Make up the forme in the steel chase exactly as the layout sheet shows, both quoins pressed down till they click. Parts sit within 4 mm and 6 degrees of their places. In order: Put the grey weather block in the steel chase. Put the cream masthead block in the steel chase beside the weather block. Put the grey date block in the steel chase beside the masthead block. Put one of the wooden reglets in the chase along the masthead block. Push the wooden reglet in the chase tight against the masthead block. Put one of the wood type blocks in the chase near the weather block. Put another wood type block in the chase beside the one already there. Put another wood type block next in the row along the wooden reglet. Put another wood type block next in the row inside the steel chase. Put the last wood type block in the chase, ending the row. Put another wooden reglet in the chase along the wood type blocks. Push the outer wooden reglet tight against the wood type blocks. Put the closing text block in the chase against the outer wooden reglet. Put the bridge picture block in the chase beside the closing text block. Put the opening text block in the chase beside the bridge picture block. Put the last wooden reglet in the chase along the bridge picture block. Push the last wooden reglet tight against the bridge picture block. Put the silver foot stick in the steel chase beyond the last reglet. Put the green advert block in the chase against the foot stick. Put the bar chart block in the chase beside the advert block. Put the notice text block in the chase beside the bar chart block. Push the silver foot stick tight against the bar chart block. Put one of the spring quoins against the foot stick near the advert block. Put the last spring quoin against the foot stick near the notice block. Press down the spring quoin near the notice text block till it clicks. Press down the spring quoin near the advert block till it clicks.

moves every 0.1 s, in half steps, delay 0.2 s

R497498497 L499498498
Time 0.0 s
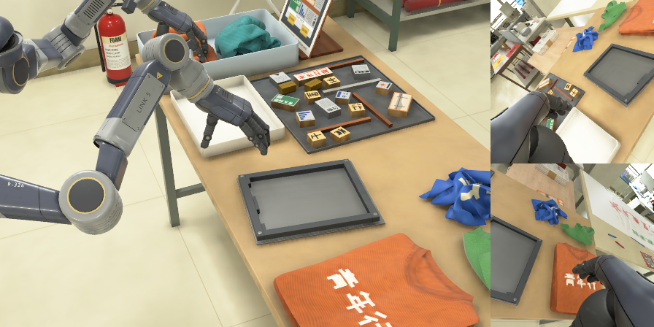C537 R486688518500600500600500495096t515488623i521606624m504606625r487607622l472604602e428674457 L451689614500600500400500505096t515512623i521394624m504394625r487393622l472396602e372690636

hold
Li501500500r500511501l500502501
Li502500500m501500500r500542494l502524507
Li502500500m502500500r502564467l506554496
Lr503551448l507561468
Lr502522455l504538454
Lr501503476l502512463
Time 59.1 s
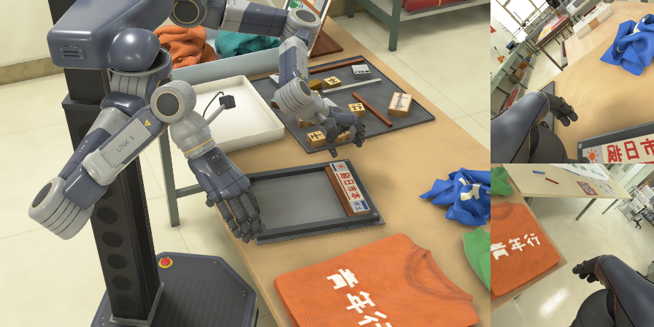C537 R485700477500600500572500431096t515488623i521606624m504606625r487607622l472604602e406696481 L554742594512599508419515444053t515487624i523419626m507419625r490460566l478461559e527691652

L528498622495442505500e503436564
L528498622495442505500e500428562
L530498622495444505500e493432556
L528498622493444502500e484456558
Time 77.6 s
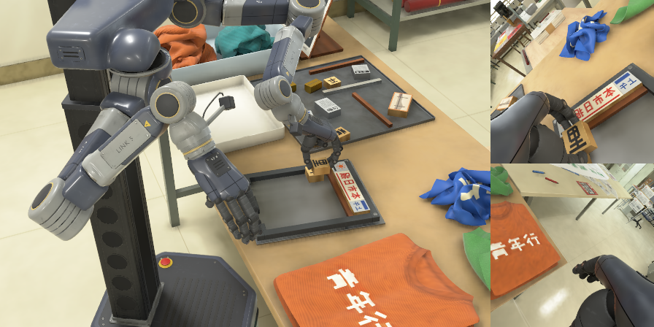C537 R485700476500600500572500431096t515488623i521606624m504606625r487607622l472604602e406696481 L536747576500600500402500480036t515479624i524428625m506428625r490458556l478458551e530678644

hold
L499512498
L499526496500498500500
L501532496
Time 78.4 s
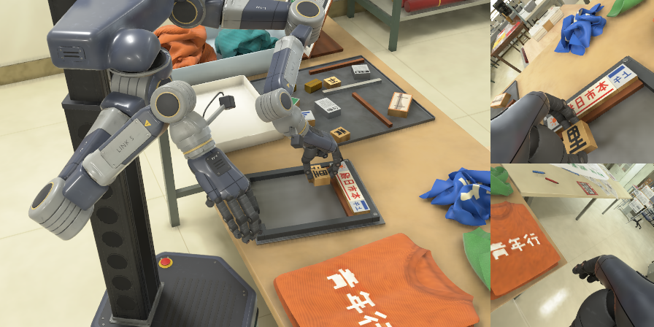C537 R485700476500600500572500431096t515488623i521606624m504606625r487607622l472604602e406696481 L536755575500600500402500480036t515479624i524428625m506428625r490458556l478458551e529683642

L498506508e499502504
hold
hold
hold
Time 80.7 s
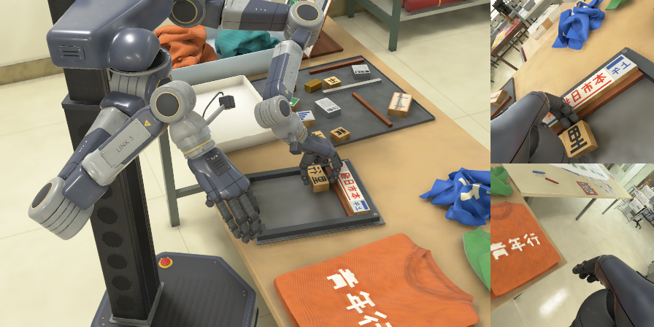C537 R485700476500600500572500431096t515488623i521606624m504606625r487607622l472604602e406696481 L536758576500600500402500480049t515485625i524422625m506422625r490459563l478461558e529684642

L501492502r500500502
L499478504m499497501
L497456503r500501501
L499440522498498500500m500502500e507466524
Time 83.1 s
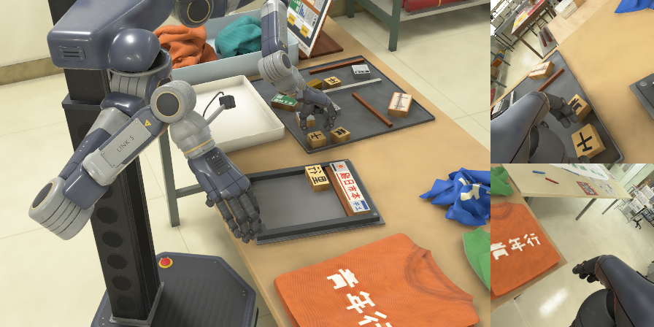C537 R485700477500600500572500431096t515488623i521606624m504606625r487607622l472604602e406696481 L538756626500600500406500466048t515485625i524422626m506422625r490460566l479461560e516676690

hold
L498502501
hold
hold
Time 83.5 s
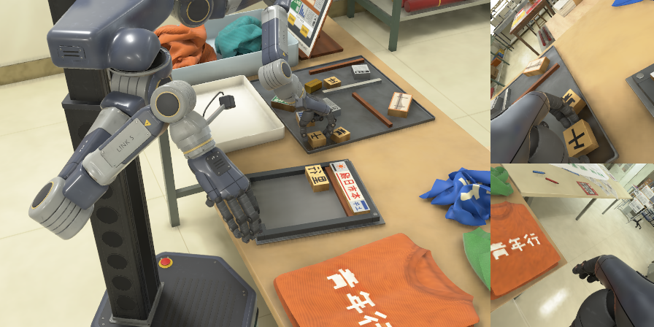C537 R485700477500600500572500431096t515488623i521606624m504606625r487607622l472604602e406696481 L538759626500600500406500466048t515485625i524422626m506422625r490460566l479461560e516678689

Lt500496500i500505500m500505500
Lt500495500
Lt500495500i500506500m500505500
Lt500495500i500506500m500505500
Lt500499500i500506500m500505500
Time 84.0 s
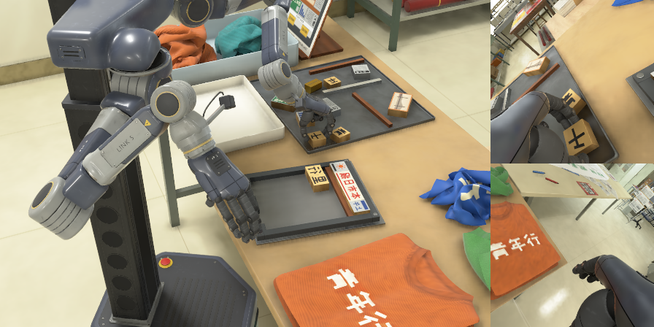C537 R485700477500600500572500431096t515488623i521606624m504606625r487607622l472604602e406696481 L538759626500600500406500466039t515481625i524427626m506426625r490460566l479461560e516678689

Li499501500m500501500
Lt501493499i499502499m500501499
Lt501487498i499503499m500503499r500500497l500500498
Lt501486497i499506498m500505498l501500497
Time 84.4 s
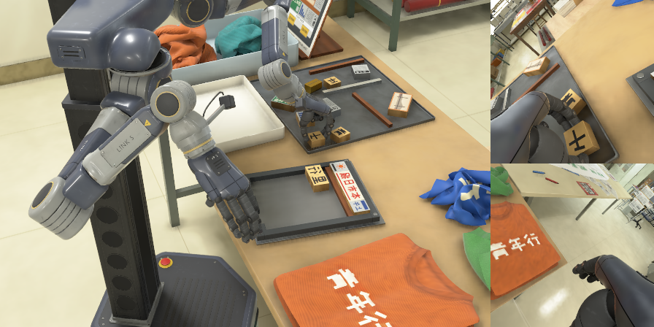C537 R485700477500600500572500431096t515488623i521606624m504606625r487607622l472604602e406696481 L538759626500600500406500466038t515481625i524429626m506428626r490460566l479461560e516678689

Lr500500497
Li499508499m500507498r500500497l501499497
Lr500500497
Lr500500497l500500498
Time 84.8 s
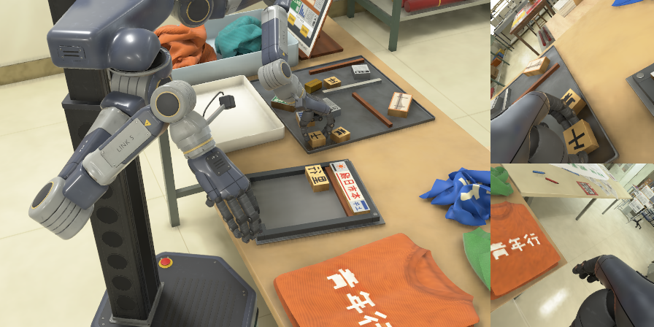C537 R485700477500600500572500431096t515488623i521606624m504606625r487607622l472604602e406696481 L538759626500600500406500466036t515479624i524429625m506428625r491460562l480461556e516678689

L500496502t501487498r500500497l500500498
L500482502
L498462500r499499498l500499498
L498440489e506464501
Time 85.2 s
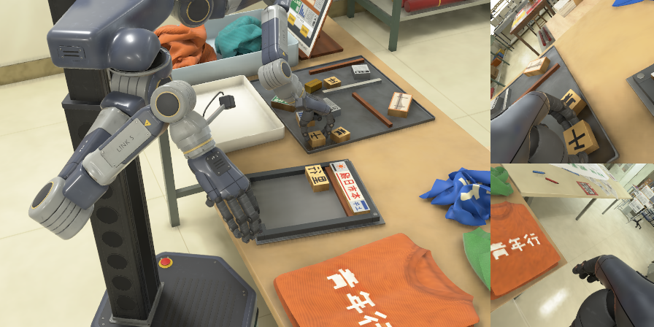C537 R485700477500600500572500431096t515488623i521606624m504606625r487607622l472604602e406696481 L538757626500600500406500466036t515480624i524429626m507429625r491460559l479461554e516677690

L499426479500502502500e511456490
L498440467500506502500m499505499r500499499l500499499
L499464461500510500500
L500484459500516500500
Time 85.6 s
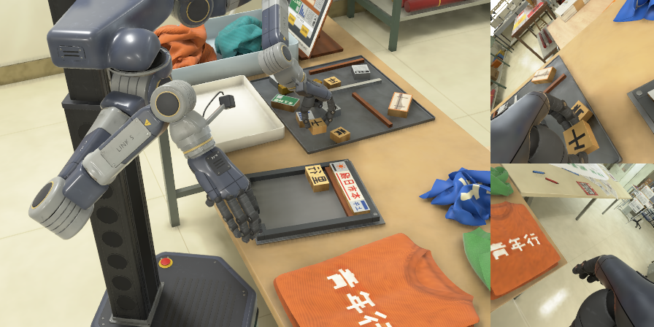C537 R485700477500600500572500431096t515488623i521606624m504606625r487607622l472604602e406696481 L538744622500600500405500468036t515479624i524429626m506429625r490459557l479460552e518670688

L500494459500520500500i500507498r500499499l500499499
L497496460498526500500
L498498458498532500500e509486488
L500498459500538500500r500498499
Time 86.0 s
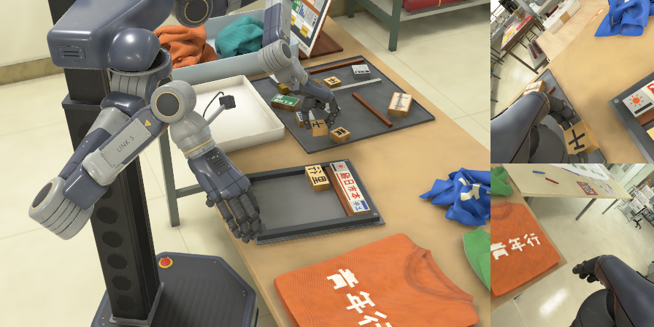C537 R486700477500600500572500431096t515488623i521606624m504606625r487607622l472604602e406696481 L538742612500600500401499483036t515479624i524429625m506429626r490458556l478458551e521669683

L500498459500542500500
L499500461498546500500
L499500461498552500500e496480507
L499498461498556500500e495474503
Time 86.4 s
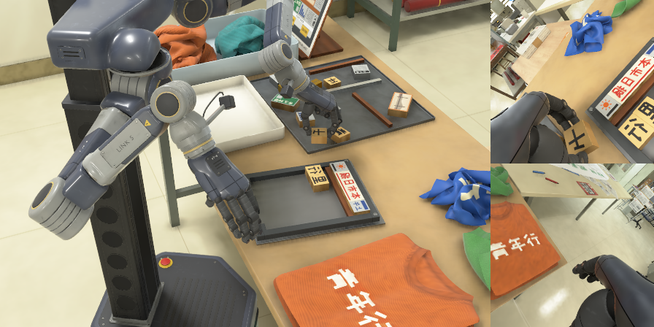C537 R485700477500600500572500431096t515488623i521606624m504606625r487607622l472604602e406696481 L538742602499600500401499516036t515479624i524429625m506429626r490457555l478458551e522666681

L498498458498562500500e495474503
L498498458498568500500e495468503
L499498461498572500500e498454491
L498500465498570500500e502442476
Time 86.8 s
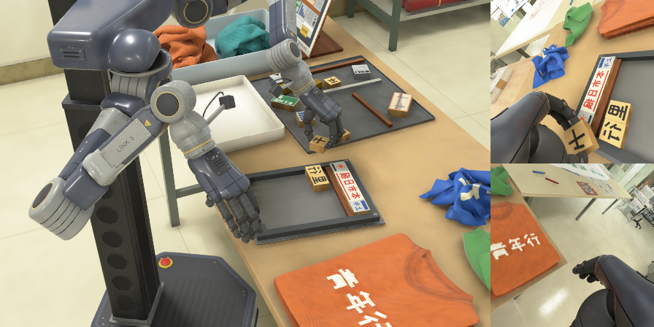C537 R485700477500600500572500431096t515488623i521606624m504606625r487607622l472604602e406696481 L538742593500600500420499559036t515479624i524429625m506429626r490456555l478458551e521660682

L497500470498566500500e504428456
L498498475498556500500e505436452
L501496480498542500500e505476472
L502496484498536500500e504528507
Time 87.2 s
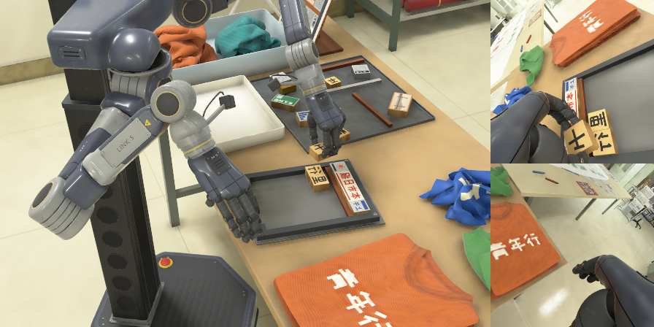C537 R485700477500600500572500431096t515488623i521606624m504606625r487607622l472604602e406696481 L538742586500600500458500591036t515479624i524429625m506429626r490456555l478458551e522646674

L499498485500536500500e507576530
L498500483500542500500e506612534
L497500479498556500500e505628515
L498498475498568500500e508608485
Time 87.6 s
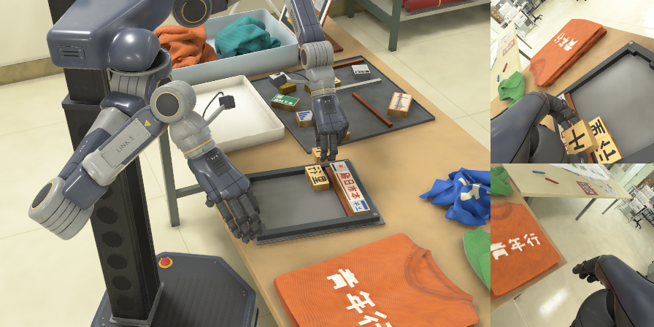C537 R485700477500600500572500431096t515488623i521606624m504606625r487607622l472604602e406696481 L538742581500600500485500599036t515479624i524429625m506429626r490456555l478458551e523660678

L498498473500574500500
L499500471500576498500
L498500473500576498500
L498500475500576498500t500487498m500506498e522512409
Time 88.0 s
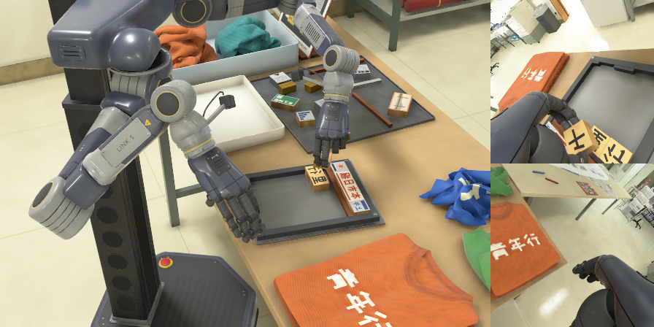C537 R485700477500600500572500431096t515488623i521606624m504606625r487607622l472604602e406696481 L538742575499600500539501592036t515479624i524429625m506429626r490456555l478458551e526678670

L498502475498578500500e518502399
L498502475498578500500e512500392
L497504477500576498500e504496388
L499508479500566498500e496496396
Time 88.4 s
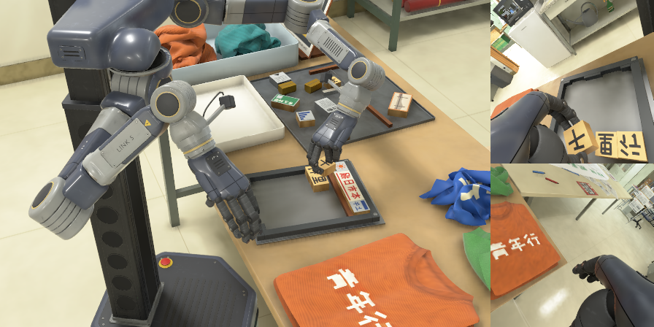C537 R485700477500600500572500431096t515488623i521606624m504606625r487607622l472604602e406696481 L538742569499600499584501554036t514480625i524430625m506429625r490456555l478458551e530680648

L501518488500542498500
L499524498500522498500
L500516502
hold
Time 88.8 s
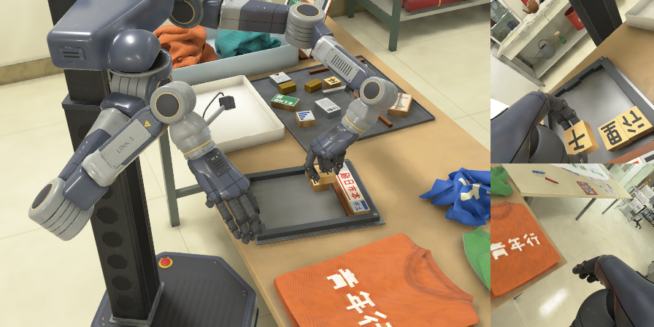C537 R485700476500600500572500431096t515488623i521606624m504606625r487607622l472604602e406696481 L538746565500600499598500522036t514480625i524430625m506429625r490456555l478458551e528681632

hold
hold
L496512499
L497526497
L499534498
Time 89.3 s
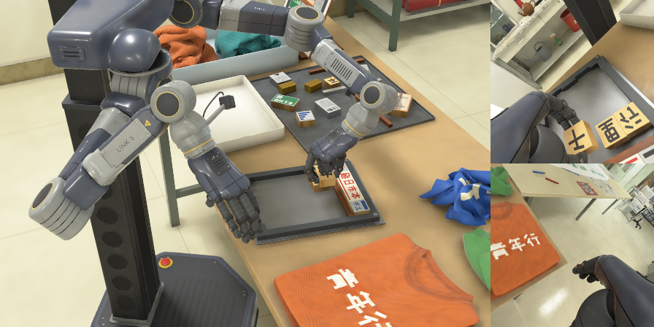C537 R485700476500600500572500431096t515488623i521606624m504606625r487607622l472604602e406696481 L538747565500600500598500521036t514480625i524430625m506429625r490456555l478458551e528682631

L498534500
L497532503
L499528506
L498518508t502487497
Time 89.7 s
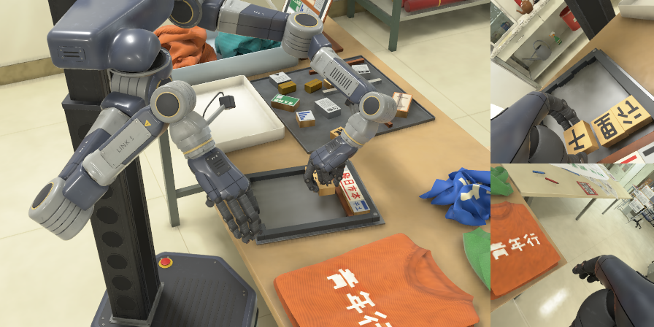C537 R485700476500600500572500431096t515488623i521606624m504606625r487607622l472604602e406696481 L538755564500600500598500521036t514480625i524430625m506429625r490456555l478458551e527686629

L496506507
hold
hold
hold
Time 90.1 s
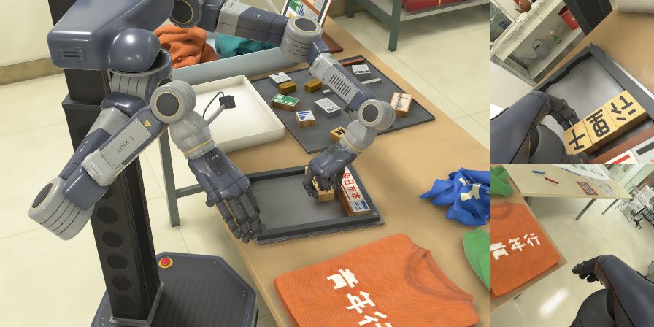C537 R485700476500600500572500431096t515488623i521606624m504606625r487607622l472604602e406696481 L538758565500600499598500521036t514480624i524430625m506429625r490456555l478458551e526687630

Lt501493499i499503499m500503499
Lt500500501i500501500m500501500
Lt500501500i500498500m500498500
Lt500502500i500497500m500497500
Lt500503499i500496500m500496500
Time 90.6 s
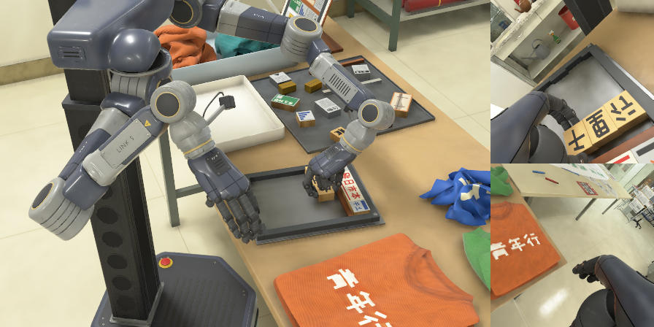C537 R485700476500600500572500431096t515488623i521606624m504606625r487607622l472604602e406696481 L537758565500600500598500521038t514481625i524429625m506428625r490456555l478458551e526687630

Lt501505500i500494500m500495500r500501502l500501501
Lt501506500r500504504l501503503
Lt501506500m500497500r500501505l500501504
Lt501506500r500501503l500501503
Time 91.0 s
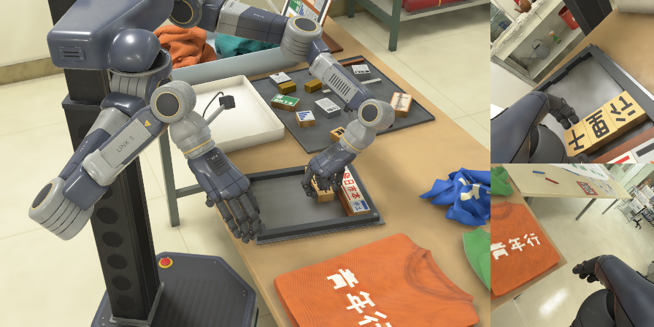C537 R485700477500600500572500431096t515488623i521606624m504606625r487607622l472604602e406696481 L537758565500600500598500521045t514482624i524423625m506423625r490458557l478459552e526687630

Lt501506500r500500506l500499504
Lt501506500l501501504
Lt501507501r500501505l501501504
L500496502t500499500
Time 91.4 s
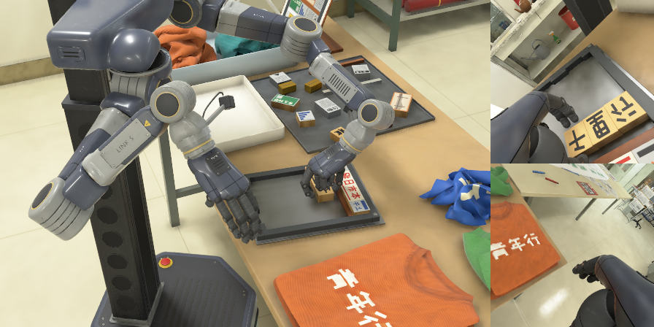C537 R485700476500600500572500431096t515488623i521606624m504606625r487607622l472604602e406696481 L538758565500600500598500521051t515487624i524422625m506421625r490459564l478460557e526687630

L498492501
L497480503t499497500e506484501
L499462504
L500444516500494500500
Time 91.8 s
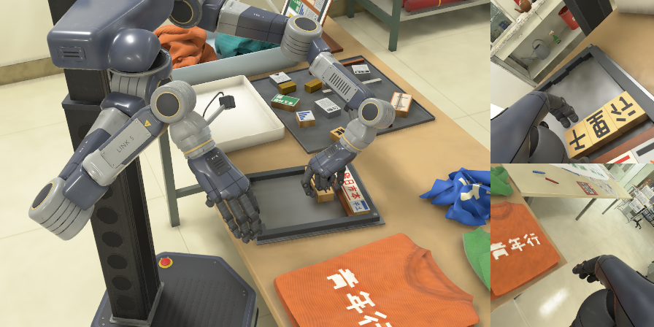C537 R485700476500600500572500431096t515488623i521606624m504606625r487607622l472604602e406696481 L538756566500600500598500521050t515486624i524422625m506421625r490460566l479461559e527686630

L502430542500484500500t500499500
L509438574500472500500e511474608
L513468602500462500500e499484631
L513490616500456502500e483498638
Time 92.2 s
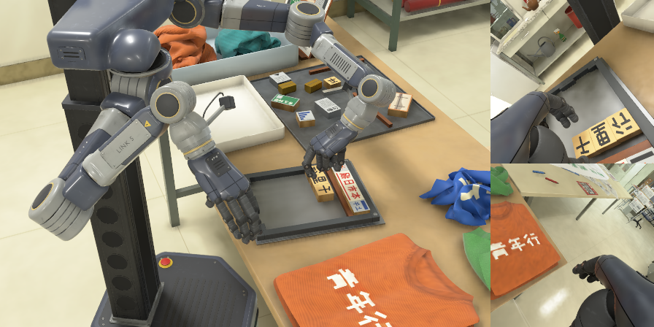C537 R485700476500600501572500431096t515488623i521606624m504606625r487607622l472604602e406696481 L539743574501600500594499533049t515485624i524422625m506421625r490460566l479461559e530680646

L513498618500454502500e468504634
L513500618500454502500e455504627
L515500619500454502500e445502616
L515498619502456500500e438500604
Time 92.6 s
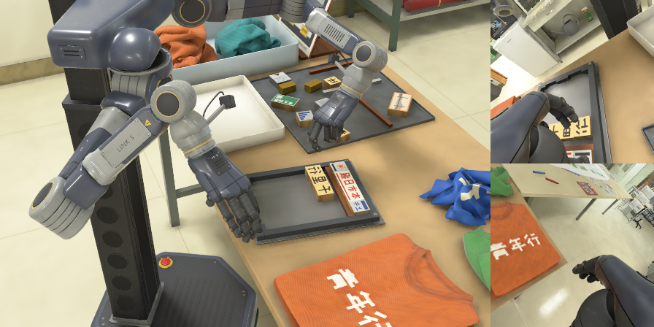C537 R485700477500600500572500431096t515488623i521606624m504606625r487607622l472604602e406697481 L542742600500600499577500564048t515485624i524422625m506421625r490460566l479461559e523680677

L515500619502456500500e430498596
L515500617500454500500e426498585
L515498617500454500500e425496574
L515500617500456500500e425496562
